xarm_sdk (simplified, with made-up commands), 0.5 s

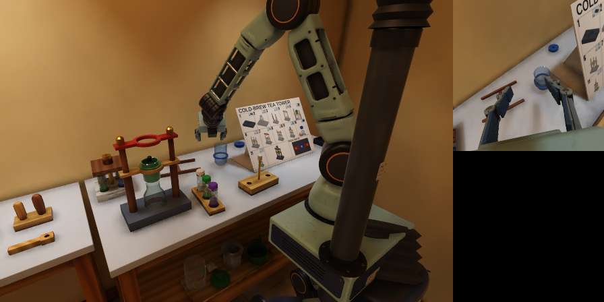R 592 41 913, 67 -35 -65, -46 -89 0, 82. Base. Camera -260 537 1278, 76 -51 -40, -56 -83 -1
arm.set_servo_cartesian([591.7, 41.4, 913.3, -179.6, -49.3, -27.8])
arm.set_gripper_position(508)
base.move(0.0, 0.0, 0.0)

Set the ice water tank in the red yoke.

arm.set_servo_cartesian([611.2, -16.9, 877.5, -179.5, -49.8, -36.8])
base.move(-0.1, 0.1, 0.0)
